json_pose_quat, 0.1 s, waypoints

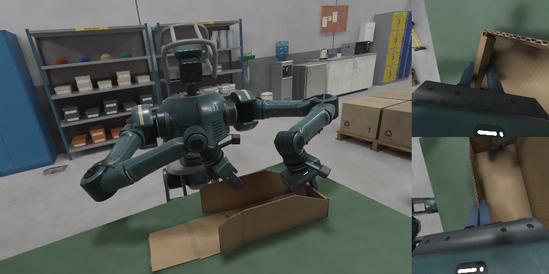R 384 46 92, -2 57 -82, 100 4 0, 2. L 452 252 35, 0 38 -92, 3 -92 -38, 30. Base. Camera 962 -172 475, -92 21 -34, 25 96 -10
{"right": {"position": [0.384, 0.046, 0.092], "rotation": [0.215, -0.661, -0.688, -0.207], "gripper": 0.002}, "left": {"position": [0.452, 0.252, 0.035], "rotation": [0.194, -0.981, -0.015, -0.001], "gripper": 0.030}, "base": [0.000, 0.000, 0.000]}

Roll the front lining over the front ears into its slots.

{"right": {"position": [0.384, 0.046, 0.090], "rotation": [0.217, -0.657, -0.692, -0.207], "gripper": 0.000}, "left": {"position": [0.452, 0.251, 0.041], "rotation": [0.181, -0.983, -0.015, 0.002], "gripper": 0.033}}
